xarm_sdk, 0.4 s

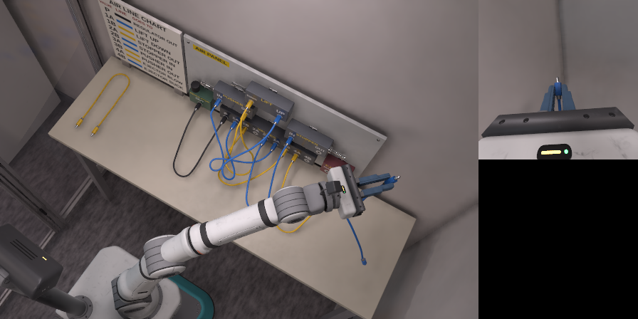R 542 -469 1479, 72 -70 3, -70 -72 -1, 13. Base. Camera 12 -357 2536, 35 17 -92, 53 -85 4
arm.set_servo_cartesian([542.1, -468.5, 1479.4, -13.6, -88.3, 149.3])
arm.set_gripper_position(100)
base.move(0.0, 0.0, 0.0)

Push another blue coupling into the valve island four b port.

arm.set_servo_cartesian([542.0, -468.5, 1479.5, -13.8, -88.3, 149.5])
arm.set_gripper_position(3)
base.move(0.1, 0.0, 0.0)
